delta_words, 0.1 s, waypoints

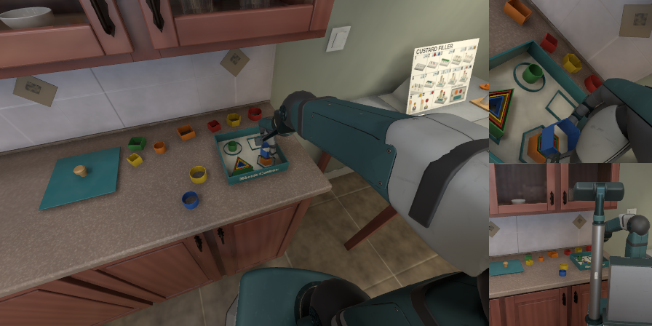R 72 438 438, 5 100 1, -31 0 95, 28, tips 15 16 124, 15 74 125, 7 44 71. Base. Head 6 50. Camera 1426, 0 76 65, 100 0 0

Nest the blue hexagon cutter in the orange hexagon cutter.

R left 1 down 12 away 1 tipaway 0 close 3t500502500i500497501m500500500 B500500500
